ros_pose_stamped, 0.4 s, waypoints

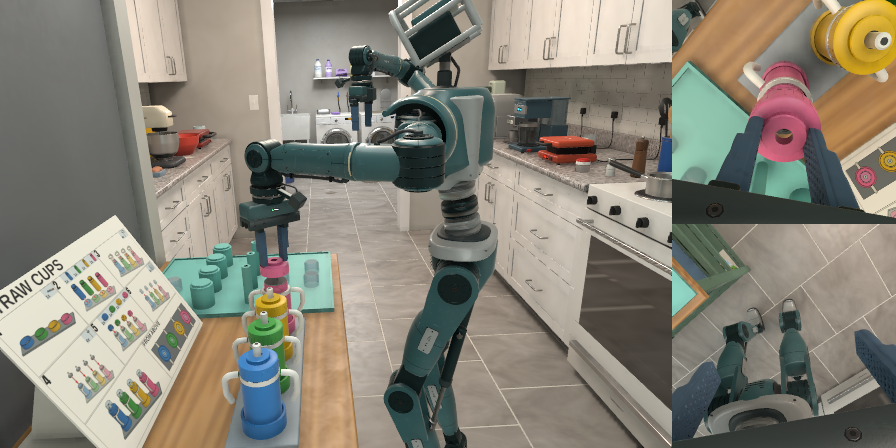R 316 -156 371, 0 0 -100, 0 -100 0, 110. L 270 516 173, 0 0 -100, 53 85 0, 34. Base. Camera -205 1281 522, 38 -87 -30, -92 -39 -3
right_pose: {position: {x: 0.3160, y: -0.1563, z: 0.3712}, orientation: {x: -1.000, y: 0.000, z: 0.001, w: 0.001}}
right_gripper: {position: 0.1100}
left_pose: {position: {x: 0.2704, y: 0.5164, z: 0.1733}, orientation: {x: -0.276, y: -0.961, z: 0.000, w: 0.002}}
left_gripper: {position: 0.0343}
base: {forward: 0.0000, left: 0.0000, turn_left: 0.000}

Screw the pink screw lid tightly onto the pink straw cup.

right_pose: {position: {x: 0.3161, y: -0.1563, z: 0.3712}, orientation: {x: -1.000, y: 0.000, z: 0.001, w: 0.001}}
left_pose: {position: {x: 0.2700, y: 0.5167, z: 0.1573}, orientation: {x: -0.276, y: -0.961, z: 0.000, w: 0.002}}
left_gripper: {position: 0.0190}
